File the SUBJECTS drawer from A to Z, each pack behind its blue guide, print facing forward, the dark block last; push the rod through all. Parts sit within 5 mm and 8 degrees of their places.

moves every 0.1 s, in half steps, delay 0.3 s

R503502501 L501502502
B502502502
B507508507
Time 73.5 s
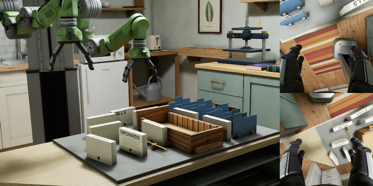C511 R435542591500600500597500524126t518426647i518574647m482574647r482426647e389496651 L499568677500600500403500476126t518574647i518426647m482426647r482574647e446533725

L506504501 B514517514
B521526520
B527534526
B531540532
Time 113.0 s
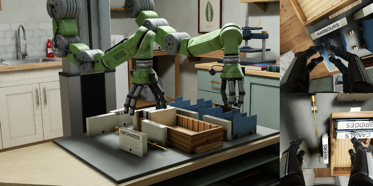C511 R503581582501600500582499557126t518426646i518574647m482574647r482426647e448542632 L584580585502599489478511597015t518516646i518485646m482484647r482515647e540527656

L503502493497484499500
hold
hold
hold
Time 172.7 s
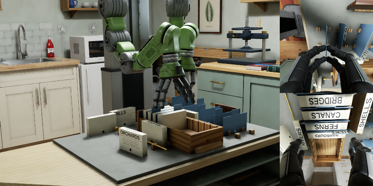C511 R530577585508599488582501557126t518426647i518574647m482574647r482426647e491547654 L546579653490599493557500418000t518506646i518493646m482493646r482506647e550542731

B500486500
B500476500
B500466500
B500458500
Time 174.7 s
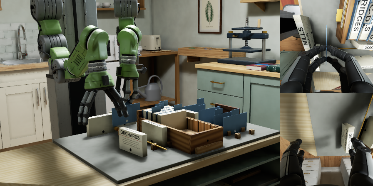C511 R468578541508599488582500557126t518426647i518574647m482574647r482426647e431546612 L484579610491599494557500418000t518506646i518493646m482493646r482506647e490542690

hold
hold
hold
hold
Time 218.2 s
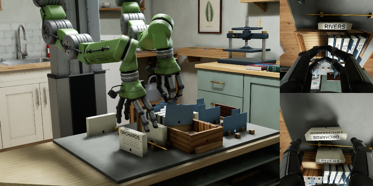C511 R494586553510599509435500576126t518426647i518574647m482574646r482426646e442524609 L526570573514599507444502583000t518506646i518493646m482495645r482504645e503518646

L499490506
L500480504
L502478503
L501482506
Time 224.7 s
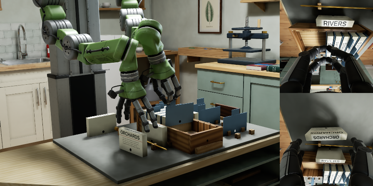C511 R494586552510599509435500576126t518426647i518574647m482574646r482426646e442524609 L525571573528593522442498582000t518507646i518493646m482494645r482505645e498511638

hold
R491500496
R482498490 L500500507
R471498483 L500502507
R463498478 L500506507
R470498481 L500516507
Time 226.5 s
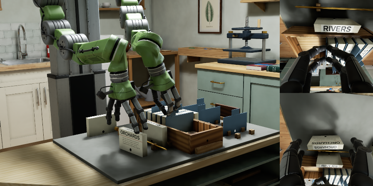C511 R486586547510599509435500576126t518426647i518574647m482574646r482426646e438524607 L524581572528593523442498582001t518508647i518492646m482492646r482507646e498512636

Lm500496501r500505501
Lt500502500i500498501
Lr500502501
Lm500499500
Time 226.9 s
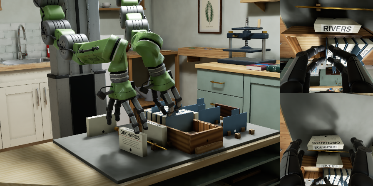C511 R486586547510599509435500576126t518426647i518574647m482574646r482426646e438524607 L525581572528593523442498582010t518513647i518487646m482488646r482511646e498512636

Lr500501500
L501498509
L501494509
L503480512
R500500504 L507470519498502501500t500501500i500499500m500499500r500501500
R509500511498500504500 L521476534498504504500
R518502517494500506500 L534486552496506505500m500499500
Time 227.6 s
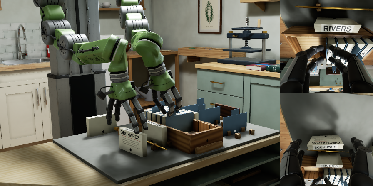C511 R486586547510599509435500576126t518426647i518574647m482574646r482426646e438524607 L525580572528593523442498582013t518515647i518486647m482486647r482514647e498512636

R529504524490500511500 L554492577494508509500m500499500
R537506529488500512500 L570496598491510512500
R533504527490500511500 L582498614492512514500
R523504519494500509500 L588500620492514514500
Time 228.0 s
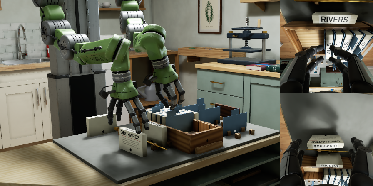C511 R488586548508599507435500576126t518426647i518574647m482574646r482426646e439524608 L529575578527594520445498583014t518515647i518485647m482485647r482515647e500519644

R511504510496500505500 L590500623492516517500
L590500623492516517500
L591498620493514516500
L588500615495514515500
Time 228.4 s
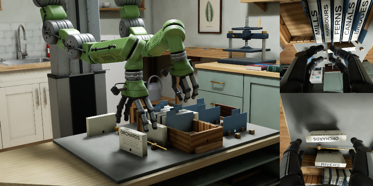C511 R494587553500600501435500576126t518426647i518574647m482574646r482426646e444524611 L545574600519598510453500588015t518515647i518485647m482485647r482515647e506530665

L578502604497512514500
R502500503 L566502588496510512500
L548500562498508508500
L530502540500504504500
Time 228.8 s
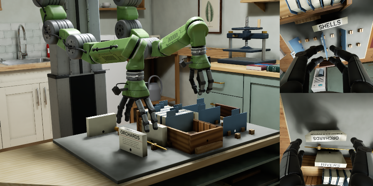C511 R494587553500600500435500576126t518426647i518574647m482574646r482426646e444524612 L563573625507600502463501593015t518515647i518485647m482485647r482515647e512534681

L514502519501502502500
L504502510
L500502504500500500500
hold
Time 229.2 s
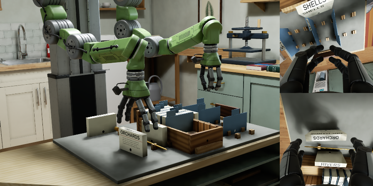C511 R494587553500600500435500576126t518426647i518574647m482574646r482426646e444524612 L574573639501600500469500595015t518515647i518485647m482485647r482515647e517532686

hold
hold
hold
L501502502
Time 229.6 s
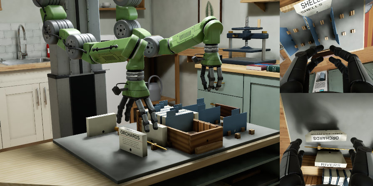C511 R494587553500600500435500576126t518426647i518574647m482574646r482426646e444524612 L574573640500600500469500595015t518515647i518485647m482485647r482515647e517532687

L503504501
hold
L501502502
hold
hold
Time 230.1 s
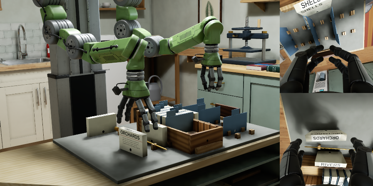C511 R494587553500600500435500576126t518426647i518574647m482574646r482426646e444524612 L574573640500600500469500595015t518515647i518485647m482485647r482515647e517532687

hold
R499504503
R499512503
R501522502
R501528502
R499530503t500503500i500497500m500496500r500504500
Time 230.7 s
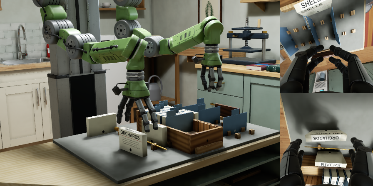C511 R494588553500600500435500576126t518426647i518574647m482574646r482426646e444524612 L574573640500600500469500595015t518515647i518485647m482485647r482515647e517532686

R500520504t500508500i500491500m500491500r500509500
R500510504t500511500i500488500m500488500r500512500
Rt500506500i500492500m500489500r500511500e494504494 Le492480498
Rt500501502i500495503m500498502r500502502
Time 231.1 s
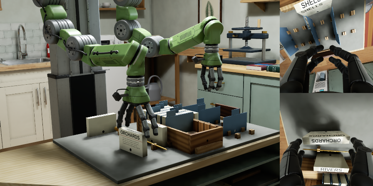C511 R494593553500600500435500576126t518427647i518573647m482573646r482427646e444526611 L574573640500600500469500595015t518515647i518485647m482485647r482515647e517532686

R501500502t500505503i500489504m500496503r500504503
Rt500509503i500484505m500491503r500509503
R501500502
R499496503t500512502i500483503m500491501r500509501
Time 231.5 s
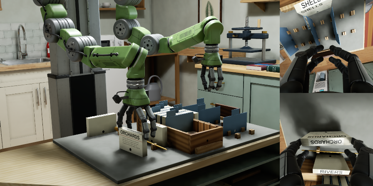C511 R494594553500600500435500576123t518430647i518569646m482562648r482438648e444526612 L574573640500600500469500595015t518515647i518485647m482485647r482515647e517530687

R499480503m500495500r500505500
R499464503
R502460503i500482503
R500468504500500500500
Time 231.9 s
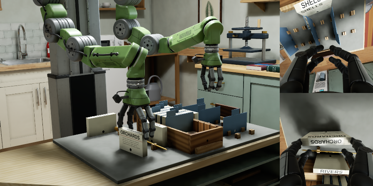C511 R494594553499600500435500576121t518431647i518568647m482552650r482448650e444526612 L574574640500600500469500595015t518515647i518485647m482485647r482515647e517530687

R502482503
R501494502
hold
hold
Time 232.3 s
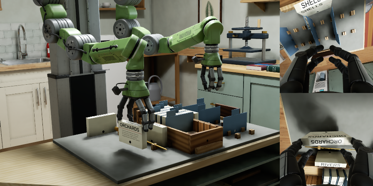C511 R494586553500600500435500576121t518431647i518568647m482549650r482451650e444525612 L574573640500600500469500595015t518515647i518485647m482485647r482515647e517530687

hold
hold
B500504500
B500515499
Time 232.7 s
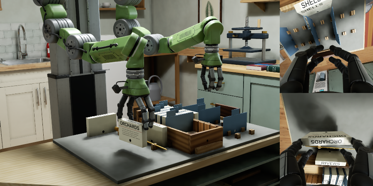C511 R494586553500600500435500576121t518431647i518568647m482549650r482451650e444524612 L574574640500600500469500595015t518515647i518485647m482485647r482515647e517530687

B499527498
B499534498
B499530498
B500520500
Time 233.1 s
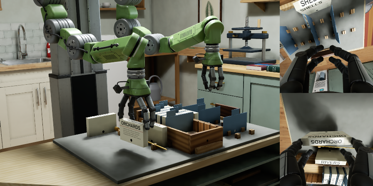C511 R496586554500600500435500576121t518431647i518568647m482549650r482451650e446524613 L576573641501600500469500595015t518515647i518485647m482485647r482515647e519530688

hold
hold
hold
hold
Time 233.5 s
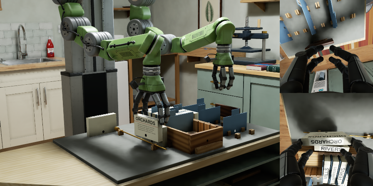C511 R508585563498600499435500576121t518431647i518568647m482549650r482451650e455524620 L589575650499600499470501595015t518515647i518485647m482485647r482515647e528530694

hold
hold
hold
hold
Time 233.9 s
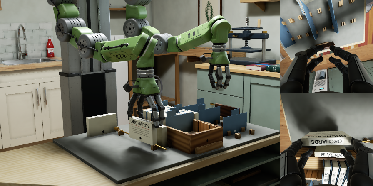C511 R503586560500600501436500577121t518431647i518568647m482549650r482451650e454525619 L584573646501600500470500595015t518515647i518485647m482485647r482515647e527530694

hold
R492494498 L492498498500502500500
R496484500 L493500500500506500500
R504462502500506500500 L495502503500514500500
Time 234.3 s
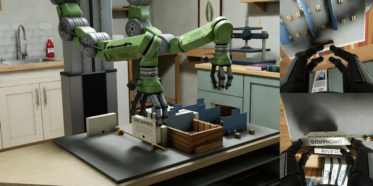C511 R506585561499600500436500577121t518431647i518568647m482549650r482451650e454525619 L586574648500600500470500595015t518515647i518485647m482485647r482515647e527530694

R510440505500514500500 L495504503500526500500
R527426509500534500500 L489506502499542498500
R542424514500558500500 L482506502499558498500
R557428516500582500500 L475508501500576500500
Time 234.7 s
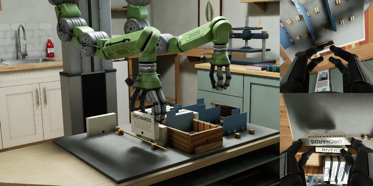C511 R505580561500600500438500579121t518431647i518568647m482549650r482451650e454523619 L585574647500600500477500597015t518515647i518485647m482485647r482515647e527530694

R570440518500600500500 L473508502500592500500
R576464521500608500500 L471510502500602500500
R577488523500610500500 L469512503500608500500
R575510522500606500500 L469512503500610500500
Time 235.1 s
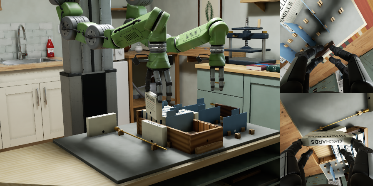C511 R518563564500600500493500600121t518431647i518568647m482549650r482451650e463515617 L580575647500600500535500594015t518515647i518485647m482484647r482515647e523529697

R568528522499596498500 L468510501500612500500
R548546520499574498500 L468510501500612500500e481482512
R528556515498552497500 L466510502500612500500
R511550510498528497500 L466510502500608500500
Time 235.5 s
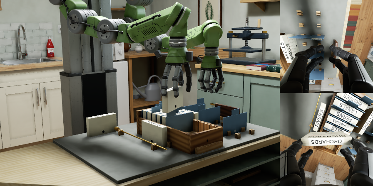C511 R533563568499600500559501581121t518431647i518568647m482549650r482451650e472511616 L575577647500600500588500548015t518515647i518485647m482484647r482515647e519528699

R500540504501510497500 L469510503500602500500
R497522502 L472508501500592500500
L477508500500578500500
R496502500 L482506502500560500500
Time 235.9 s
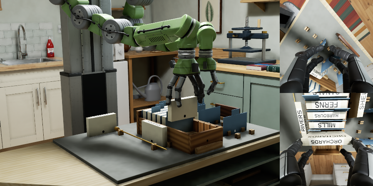C511 R539574571499600500582501557121t518431647i518568647m482549650r482451650e477512617 L568580648500600500592500460015t518515647i518485647m482484647r482515647e513525702

L487504501500544500500
L489504502500528500500
L494502501500514500500
L497500502500506500500
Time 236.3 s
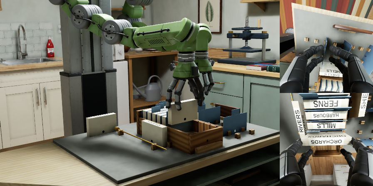C511 R539575571500600500582500557121t518431647i518568647m482549650r482451650e477512617 L564581648500600500565501424015t518515647i518485647m482484647r482515647e511524704

Le503506498
hold
hold
hold
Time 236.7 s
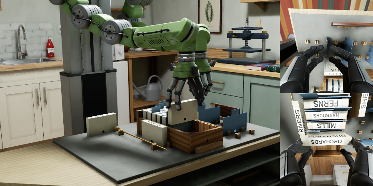C511 R539575571500600500582500557121t518431647i518568647m482549650r482451650e476512617 L564581648499600501557501418015t518515647i518485647m482484647r482515647e511524704

hold
hold
hold
L496500500
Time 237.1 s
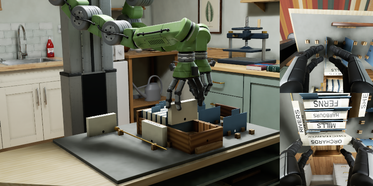C511 R539575571500600500582500557121t518431647i518568647m482549650r482451650e476513617 L564581648499600500557501418015t518515647i518485647m482484647r482515647e511525704

R496500500
hold
hold
hold
R495500503500502500500
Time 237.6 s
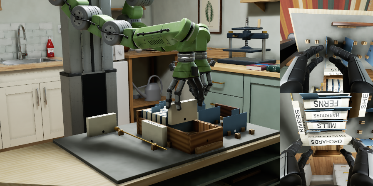C511 R539575571500600500582500557121t518431647i518568647m482549650r482451650e476513617 L563581648499600501557501418015t518515647i518485647m482484647r482515647e511525704

R496500505
R495502508
R495506508501500502500
R496514505
R497518502
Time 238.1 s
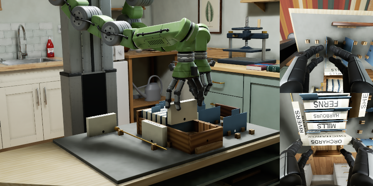C511 R539575571500600500582500557121t518431647i518568647m482549650r482451650e476514617 L563581648499600501557501418015t518515647i518485647m482484647r482515647e511525704

R497518502
R497512502
hold
R497502499
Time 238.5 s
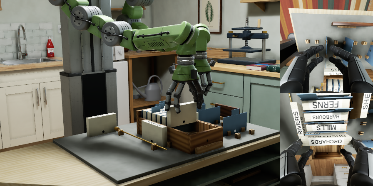C511 R538578572499600500582500557121t518432647i518569646m482549650r482451650e476514618 L563581648499600501557501418015t518515647i518485647m482484647r482515647e511525704

hold
hold
hold
R497504502
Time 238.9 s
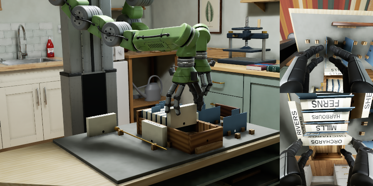C511 R538579572499600500582500557121t518432647i518569646m482549650r482451650e476514618 L563581648499600501557501418015t518515647i518485647m482484647r482515647e511525704

R497510502 L499504503
R497520502 L500512504
R498530501 L501522506
R497534502e504488495 L500530504
R497530502t500507502i500486503 L497530502t500497500i500504500m500503500r500497500
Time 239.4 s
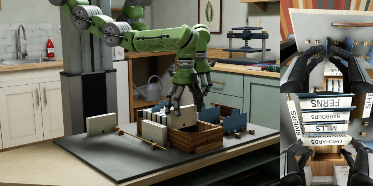C511 R538581572499600500582500557121t518432647i518569646m482549650r482451650e476514617 L564581648499600501557501418015t518515647i518485647m482484647r482515647e511525704

R498520501t500503501i500495501 L498522501t500495500i500506500m500505500r500495500
R497510502t500499500i500501500 L498512501t500495500m500505500
Rt500499500i500501500m500502500r500498500 Lt500495500i500506500m500506500r500495500
Rt500499500i500502500m500503500r500497500 Lt500495500i500506500m500506500r500495500
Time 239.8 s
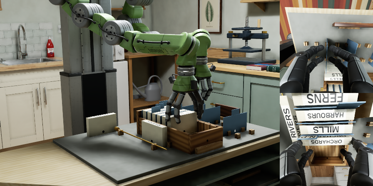C511 R538588572499600500583501557122t518431647i518569646m482549650r482451650e477513617 L564587649499600501557501418009t518513647i518488647m482487647r482513647e511527704

Rt500498500i500502501m500504501r500496501 Lt500495500m500506500r500495500
Rt500496499i500503500m500510500r500490500 Lt500499500i500503499m500502500r500499500
Rt500495500m500517499r500483499 Lt500496498i500508496m500506497r500494497
Rt500497500i500501500m500517497r500483497 Lt500493496i500513494m500511494r500490495
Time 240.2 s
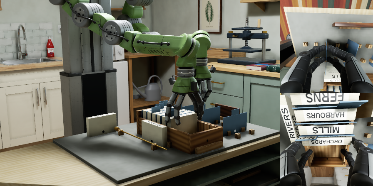C511 R538588572499600500582500557126t518429646i518572646m482552650r482448650e477513617 L564588649499600500557501418000t518508647i518493648m482492647r482508647e511527704

R497498499t500500501m500512497r500488497 Lt500490495i500514493m500513493r500487493
R496490500500502500500m500507498r500493498 Lm500512494
R491476501500510500500 L496496500r500488494
R481466500499522498500t500501500m500502499r500498499 L496486500
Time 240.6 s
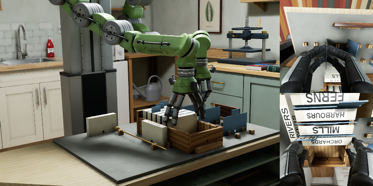C511 R538588572499600500582500557126t518424646i518574646m482569649r482431649e477513617 L564588649499600501557501418000t518507647i518494647m482494646r482507646e511527704

R461472498499546498500 L498466501
R443486495500570500500 L498444501
R429502492500592500500 L496428498
R420514493500606500500 L494420490e512476485
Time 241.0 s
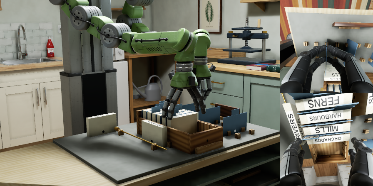C511 R536583572500600500589500546126t518426647i518574646m482573647r482427647e475516618 L564586649499600501557501418000t518507646i518494647m482494646r482507646e511527705

R418522492501610502500e471532506 L492420472499502503500e521484473
R419522491501608502500e451536509 L490426450e527476460
R429518492500596500500e453536512 L484444421498500504500
R440518495500578500500e462530511 L477464399
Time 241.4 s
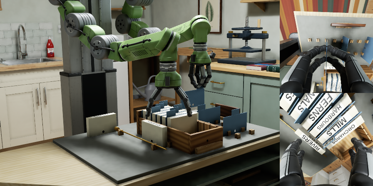C511 R521583570500600500597500477126t518426647i518574646m482574647r482426647e464527621 L563570647500600500557500418000t518507646i518494647m482494646r482507646e511522704

R462510495500550500500e479514504 L476472381498500504500
R480508498501526502500e489506502 L473482373496500505500
R493504500501510502500e499500498 L473484369493500504500
Re502496496 L472486367493500504500e523470404
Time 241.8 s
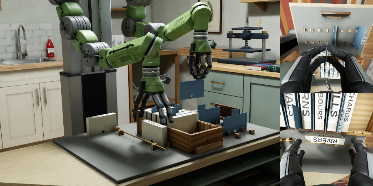C511 R507587568500600500563500422126t518426647i518574646m482574647r482426647e454534623 L560558629497600499557501418000t518507646i518494647m482494646r482507646e517517692

R499500503500500500500 L473490373493500504500
L474500382493500504500
L476522404
L480544430494498501500
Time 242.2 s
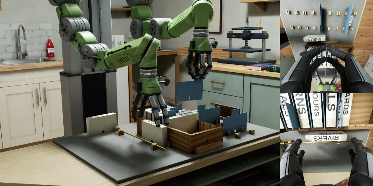C511 R506587568500600500557500418126t518426647i518574646m482574647r482426647e453536624 L554555600493600497557501418000t518507646i518494647m482494646r482507646e523512672

L488556461
L492558484
L496544498
L499526503
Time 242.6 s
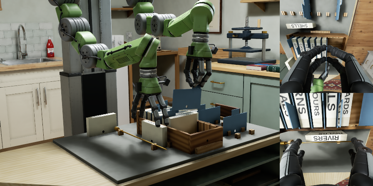C511 R505587568500600500557500418126t518426647i518574646m482574647r482426647e453536624 L549561581491600496557501418000t518507646i518494647m482494646r482507646e525507656

L499512503
hold
hold
L499500503
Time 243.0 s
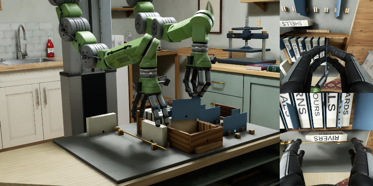C511 R506587568500600500557500418126t518426647i518574646m482574647r482426647e453536624 L549568579491599494557500418000t518507646i518494647m482494646r482507646e525511655

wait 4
L500500504m500511495r500489495
R501500502
hold
hold
